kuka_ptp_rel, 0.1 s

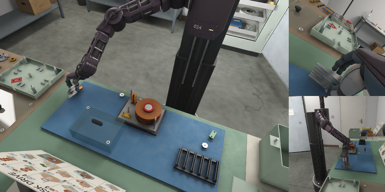R joints 60 56 -97 53 46 -62 126, 468 -562 68, 12 -11 -99, -17 -98 9, 31, tips 13 18 105, 20 61 105, 5 61 105, -8 34 56, -18 33 50. Torso joints 827. Base. Camera 985 29 799, -63 -22 -74, -38 92 5

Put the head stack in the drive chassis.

PTP_REL {A1 -0.16, A2 -0.25, A3 0.05, A4 -0.46, A5 0.05, A6 0.21, A7 -0.09}
GRIP(31.0)
